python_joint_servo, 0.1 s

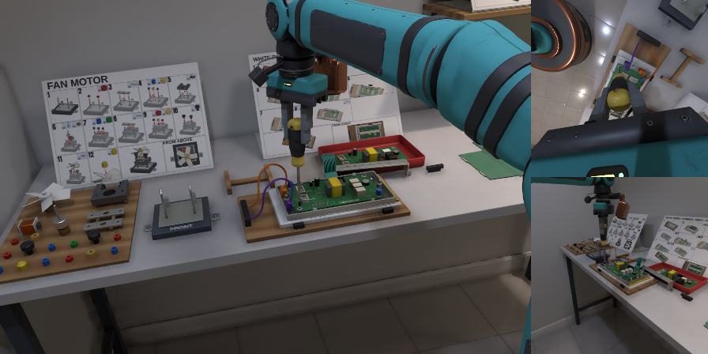R joints -28 -2 90 2 93 66, 562 273 217, -2 2 -100, 61 79 1, 31. Camera -210 266 566, 86 9 -50, 5 -100 -8
arm.servo_j([-0.487, -0.035, 1.567, 0.031, 1.616, 1.149])
arm.gripper.move(0.031)

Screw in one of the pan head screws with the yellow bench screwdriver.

arm.servo_j([-0.489, -0.040, 1.576, 0.026, 1.601, 1.752])
arm.gripper.move(0.000)
